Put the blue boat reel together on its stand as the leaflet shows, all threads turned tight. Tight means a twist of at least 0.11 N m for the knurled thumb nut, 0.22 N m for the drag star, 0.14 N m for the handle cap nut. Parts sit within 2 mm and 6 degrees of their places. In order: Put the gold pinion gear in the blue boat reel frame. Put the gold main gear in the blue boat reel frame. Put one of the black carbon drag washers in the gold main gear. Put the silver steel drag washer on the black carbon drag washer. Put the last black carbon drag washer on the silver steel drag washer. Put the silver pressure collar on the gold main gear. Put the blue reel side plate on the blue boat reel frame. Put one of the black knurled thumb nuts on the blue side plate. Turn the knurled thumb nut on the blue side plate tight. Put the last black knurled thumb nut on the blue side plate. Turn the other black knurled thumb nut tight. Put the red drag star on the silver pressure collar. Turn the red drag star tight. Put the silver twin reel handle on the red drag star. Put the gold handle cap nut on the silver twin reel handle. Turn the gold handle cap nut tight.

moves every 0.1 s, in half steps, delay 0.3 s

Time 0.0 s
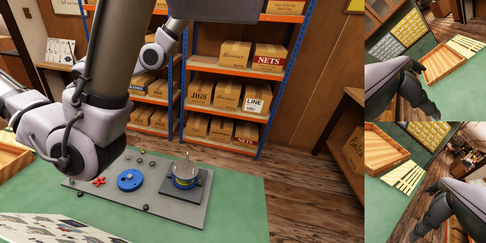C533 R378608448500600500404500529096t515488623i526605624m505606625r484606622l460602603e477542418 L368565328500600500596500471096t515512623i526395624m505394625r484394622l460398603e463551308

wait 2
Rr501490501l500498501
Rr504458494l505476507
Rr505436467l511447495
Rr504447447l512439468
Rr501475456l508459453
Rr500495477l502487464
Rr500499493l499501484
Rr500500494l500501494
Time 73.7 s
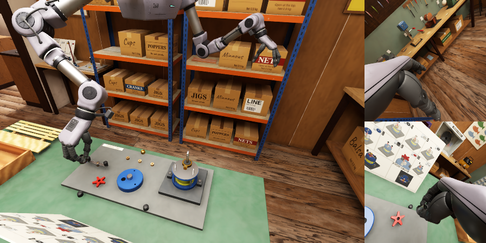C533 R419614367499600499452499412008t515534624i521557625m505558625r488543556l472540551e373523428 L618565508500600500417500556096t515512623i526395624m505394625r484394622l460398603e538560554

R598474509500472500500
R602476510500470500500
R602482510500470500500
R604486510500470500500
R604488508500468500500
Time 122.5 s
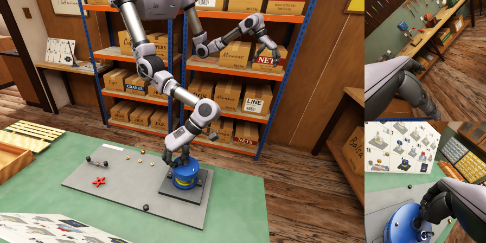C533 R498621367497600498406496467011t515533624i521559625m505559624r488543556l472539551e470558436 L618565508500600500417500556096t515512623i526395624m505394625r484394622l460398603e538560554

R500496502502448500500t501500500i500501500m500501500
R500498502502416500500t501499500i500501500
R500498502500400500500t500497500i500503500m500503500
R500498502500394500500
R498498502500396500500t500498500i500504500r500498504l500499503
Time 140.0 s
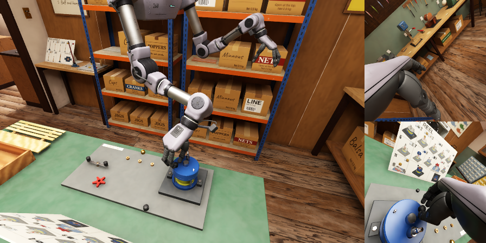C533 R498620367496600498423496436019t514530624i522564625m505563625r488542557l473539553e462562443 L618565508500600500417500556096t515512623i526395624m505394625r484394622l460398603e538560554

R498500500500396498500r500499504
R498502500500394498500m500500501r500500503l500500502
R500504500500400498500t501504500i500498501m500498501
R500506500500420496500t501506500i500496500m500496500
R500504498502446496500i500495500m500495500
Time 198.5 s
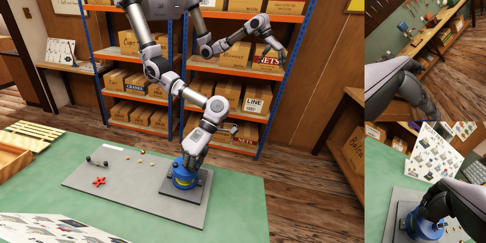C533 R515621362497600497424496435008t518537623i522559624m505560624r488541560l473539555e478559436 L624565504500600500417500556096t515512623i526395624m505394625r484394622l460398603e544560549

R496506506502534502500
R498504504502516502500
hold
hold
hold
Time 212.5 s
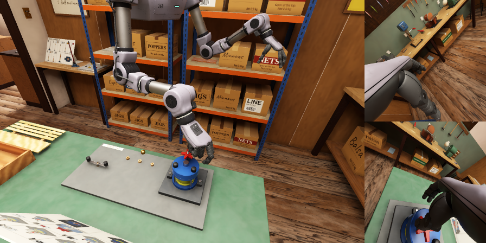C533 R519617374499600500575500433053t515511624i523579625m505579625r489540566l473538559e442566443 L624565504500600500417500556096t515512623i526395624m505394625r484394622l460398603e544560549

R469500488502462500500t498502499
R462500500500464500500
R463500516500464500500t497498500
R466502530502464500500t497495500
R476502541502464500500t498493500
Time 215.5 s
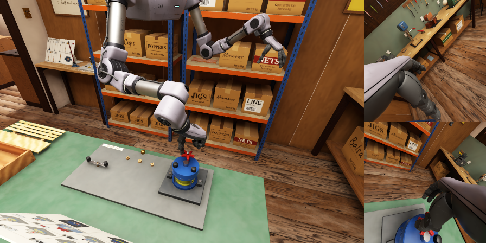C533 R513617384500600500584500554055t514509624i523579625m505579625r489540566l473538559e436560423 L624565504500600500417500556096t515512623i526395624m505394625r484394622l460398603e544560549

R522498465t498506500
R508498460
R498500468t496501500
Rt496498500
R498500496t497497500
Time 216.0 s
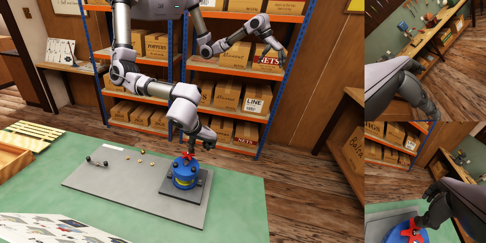C533 R522617381500600500584500554048t519517624i523579625m505579625r489540566l473538559e447560422 L624565504500600500417500556096t515512623i526395624m505394625r484394622l460398603e544560549

Rt497496500
Rt498495500
R492500494t498494500
R481500483t499494500
R469500480t500494500
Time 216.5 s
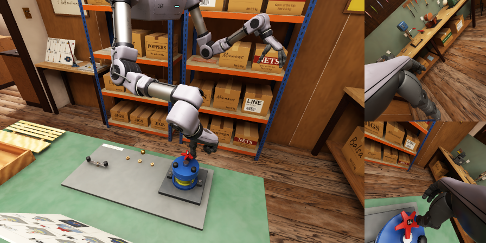C533 R522617377500600500584500554046t515519624i523579625m505579625r489540566l473538559e448558419 L624565504500600500417500556096t515512623i526395624m505394625r484394622l460398603e544560549

R463500488t500494500
R462502504
R465504518t501496500
R474502529
R484500535t502498500
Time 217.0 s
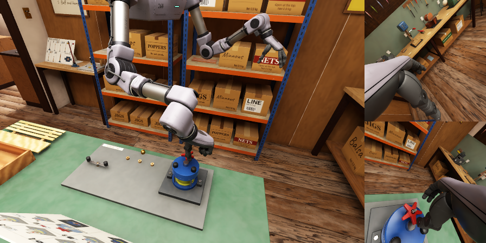C533 R516617374500600500584500554050t513515624i523579625m505579625r489540566l473538559e444557417 L624565504500600500417500556096t515512623i526395624m505394625r484394622l460398603e544560549

R498500536t503500501
R512502537
R526502530t503503501
R535500520t503505500
R540500506t502506500
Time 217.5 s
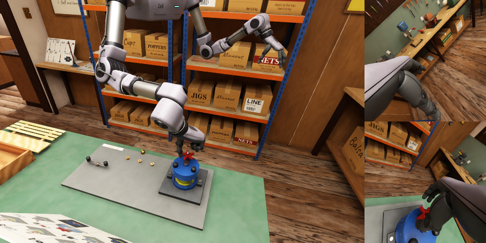C533 R510617380500600500584501554054t513510624i523579625m505579625r489540566l473538559e435558421 L624565504500600500417500556096t515512623i526395624m505394625r484394622l460398603e544560549

R538500492t501507500
R533500478t500508500
R524498467t498507499
R510498463
R494500460t496501499
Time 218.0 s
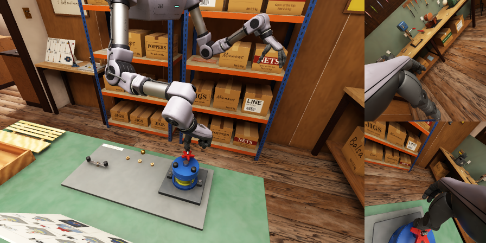C533 R518618385500600500584500554054t517510625i523579625m505579625r489540566l473538559e443561424 L624565504500600500417500556096t515512623i526395624m505394625r484394622l460398603e544560549

R480500465t496498500
R469500474t496496500
R465502488t497494501
R462502502t498493501
R463502516t500493501
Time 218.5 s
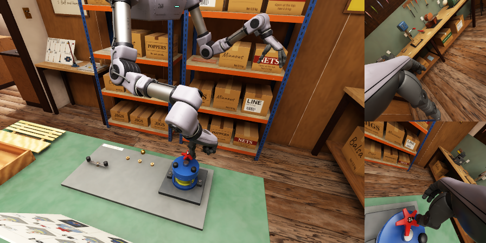C533 R520617376500600500584500554044t516521624i523579625m505579625r489540566l473538559e448558418 L624565504500600500417500556096t515512623i526395624m505394625r484394622l460398603e544560549

R470502526t501494500
R482502533t502495500
R496500536t503497500
R508500533t504499500
R516502529t505502500
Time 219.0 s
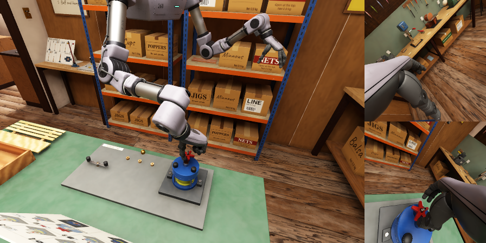C533 R511617377500600500584500554050t512514624i523579625m505579625r489540566l473538559e437557418 L624565504500600500417500556096t515512623i526395624m505394625r484394622l460398603e544560549

R521502523t506505500
R523500517t506508500
R525500513t506512501
R526500509t505515500
R524500507t504519500
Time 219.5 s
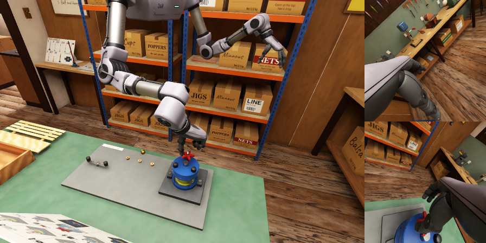C533 R513618384499600499584501554060t512504624i523579625m505579625r489540566l473538559e436560423 L624565503500600500417500556096t515512623i526395624m505394625r484394622l460398603e544560549

R524500505502500498500t503523500
R522500505t501525499
Rt499528499
Rt498531498
Rt497533497
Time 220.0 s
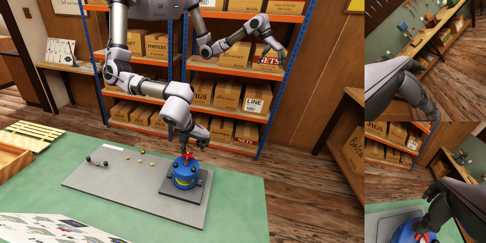C533 R516618384498600500584502554064t519500624i523579625m505579625r489540566l473538559e441561424 L623566503500600500417500556096t515512623i526395624m505394625r484394622l460398603e544560549

Rt497535496
Rt497536496
R520498505t497536495
Rt497537494
Rt496537493
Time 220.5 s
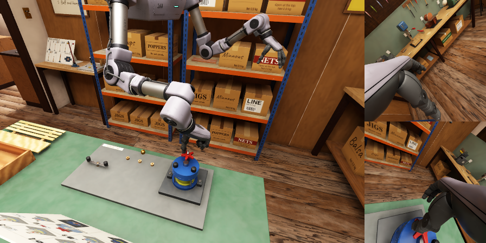C533 R516618384498600500584502554060t519504624i523579625m505579625r489540566l473538559e441561424 L623566503500600500417500556096t515512623i526395624m505394625r484394622l460398603e544560549

Rt496537493
Rt496536493
Rt496535493
Rt495535492
R520496507
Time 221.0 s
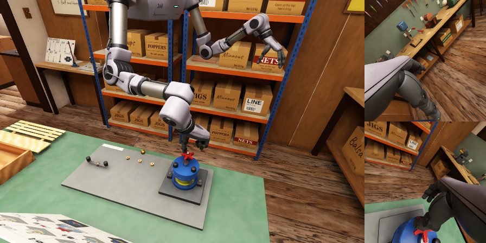C533 R515618384497600500584502554055t518509624i523579625m505579625r489540566l473538559e441561424 L623566503500600500417500556096t515512623i526395624m505394625r484394622l460398603e544560549

R508496506
R496496504
R490496493
R489490489500494496500t502510499i500497500m500498500
R490470493500484498500t503497501i499494500m500494500
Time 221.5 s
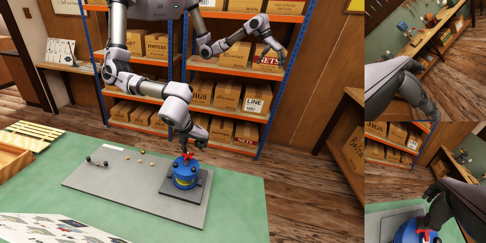C533 R514618384497600500584502554051t515513624i523579625m505579625r489540566l473538559e439560424 L623566503500600500417500556096t515512623i526395624m505394625r484394622l460398603e544560549

R478460499500470498500t503490502i499491500m500491500
R438472501500454500500t502497502i500499500m500501500
R406486503502444500500t501507500i500500499m500501500r500500499l500500499
R396496504502446500500t500501500i500498500m500498500r500500501l500500501
R396500504502450500500t500502500i500495500l500500501
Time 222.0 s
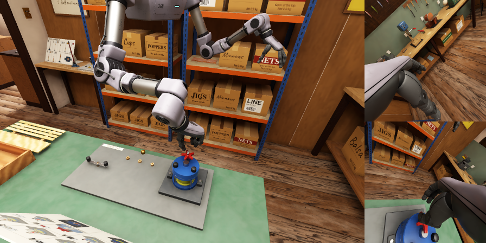C533 R509613383500600500577500563035t514523624i523574625m505574625r489540566l473538559e433557419 L624565504500600500417500556096t515512623i526395624m505394625r484394622l460398603e544560550

R394506504502454502500i500496500r500500501l500500501
R394510504502456502500t500499500i500501500m500501500
R398514504502456500500t500505499i500499500m500498500r500500499l500500499
R398516504500456500500t500501500i500498500r500500499
R398520504500456502500t500502500i500499500m500499500
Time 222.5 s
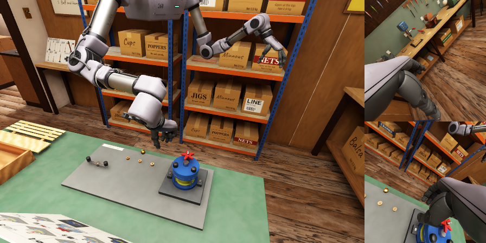C533 R481612384500600500539500592030t515525624i523570625m505571625r489540566l473538560e416548412 L624565504500600500417500556096t515512623i526395624m505394625r484394622l460398603e544560550

R400522504500458502500t500498500m500500501r500500501
R399526506502458500500t501500500i500500501m500499500r500500501
R402530505500456500500t501504499i500497499m500497499r500500499l500500499
R406538505500454502500t501509498i500495499m500495498r500500497l500500497
R412546505500454502500t500499501i500499500m500499500r500501500l500500501
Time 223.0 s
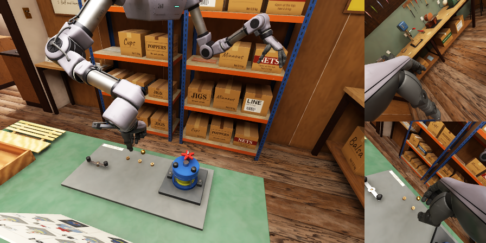C533 R456616385500600500503500600027t515527624i522569625m505570625r489540565l473538559e402539411 L624565504500600500417500556096t515512623i526395624m505394625r484394622l460398603e544560550

R428552504500456502500r500500501
R446554503500460502500l500500502
R472548502500472500500
R490534501498484502500
R500516500
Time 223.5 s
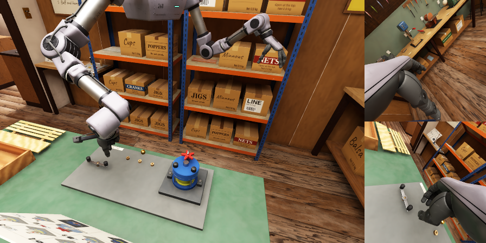C533 R428628386500600500458500591023t516529624i522567625m505567625r489540565l473537559e397540417 L624565504500600500417500556096t515512623i526395624m505394625r484394622l460398603e544560549

hold
hold
R502514498500500498500
R502528498
R502532500
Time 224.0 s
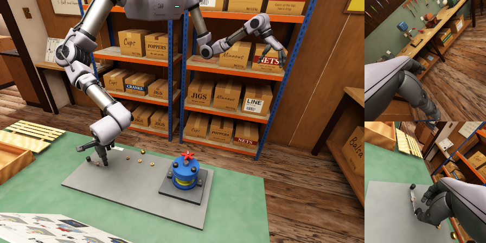C533 R424635386499600500445500584026t515527625i522568626m505568625r489540566l473537560e401546423 L624565504500600500417500556096t515512623i526395624m505394625r484394622l460398603e544560549

R502528500
R500520498
R500512500
hold
hold
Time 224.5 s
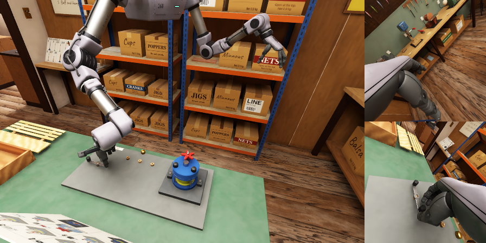C533 R425641386500600500445500584026t515527625i522568626m505568625r489540566l473537560e406551424 L624565504500600500417500556096t515512623i526395624m505394625r484394622l460398603e544560549

Rt500504500i500498500m500499500
Rt500507500i499494500m500495500
hold
Rt500506499i499494499m500495500
Rt500506499i499494499m500495500
Ri499495500m500495500
